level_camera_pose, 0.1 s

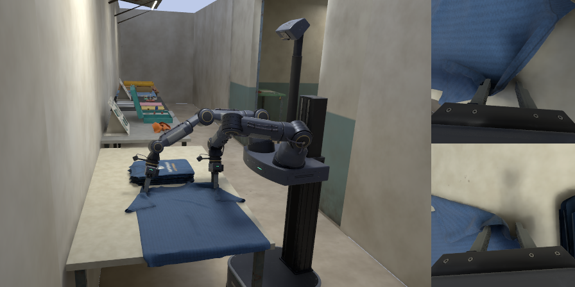R -330 683 1622, -19 93 -31, -23 26 94, 49. L 20 684 1708, 2 96 -29, -22 29 93, 50. Base. Camera 706, 1 26 97, 100 -4 0
R417671656481593469477526594049 L505671677502596471478529593050 B500500500

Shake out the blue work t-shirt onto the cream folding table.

R417671656482593469477526594050 L505671677502596471477529593050
